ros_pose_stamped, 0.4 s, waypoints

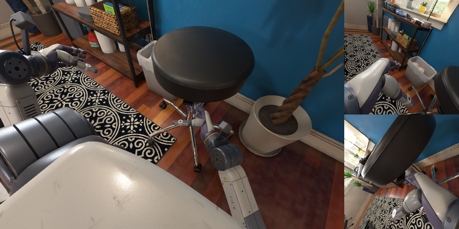R 407 226 510, -17 98 -14, 98 15 -15, 96, tips 15 -12 123, 22 102 125, 4 106 125, -13 107 122, -28 104 102. L 283 541 671, 75 -24 -62, -28 -96 3, 96, tips 15 12 123, 21 -106 124, 4 -106 125, -13 -107 122, -28 -104 102. Camera 108 45 987, 46 36 -82, 62 -79 0
right_pose: {position: {x: 0.4068, y: 0.2260, z: 0.5103}, orientation: {x: -0.528, y: -0.538, z: -0.382, w: 0.535}}
right_gripper: {position: 0.0960}
right_thumb: {thumb_x: 0.0150, thumb_y: -0.0121, thumb_z: 0.1231}
right_index: {index_x: 0.0216, index_y: 0.1021, index_z: 0.1250}
right_middle: {middle_x: 0.0040, middle_y: 0.1063, middle_z: 0.1253}
right_ring: {ring_x: -0.0125, ring_y: 0.1067, ring_z: 0.1216}
right_little: {little_x: -0.0281, little_y: 0.1044, little_z: 0.1022}
left_pose: {position: {x: 0.2830, y: 0.5412, z: 0.6713}, orientation: {x: 0.892, y: -0.122, z: 0.428, w: 0.074}}
left_gripper: {position: 0.0960}
left_thumb: {thumb_x: 0.0150, thumb_y: 0.0120, thumb_z: 0.1231}
left_index: {index_x: 0.0211, index_y: -0.1056, index_z: 0.1242}
left_middle: {middle_x: 0.0040, middle_y: -0.1062, middle_z: 0.1253}
left_ring: {ring_x: -0.0126, ring_y: -0.1069, ring_z: 0.1215}
left_little: {little_x: -0.0281, little_y: -0.1044, little_z: 0.1022}

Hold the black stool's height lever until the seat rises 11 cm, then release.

right_pose: {position: {x: 0.4067, y: 0.2260, z: 0.5183}, orientation: {x: -0.526, y: -0.542, z: -0.386, w: 0.530}}
right_thumb: {thumb_x: 0.0149, thumb_y: -0.0120, thumb_z: 0.1231}
right_index: {index_x: 0.0244, index_y: 0.0939, index_z: 0.1267}
left_pose: {position: {x: 0.2824, y: 0.5409, z: 0.6718}, orientation: {x: 0.892, y: -0.122, z: 0.429, w: 0.073}}
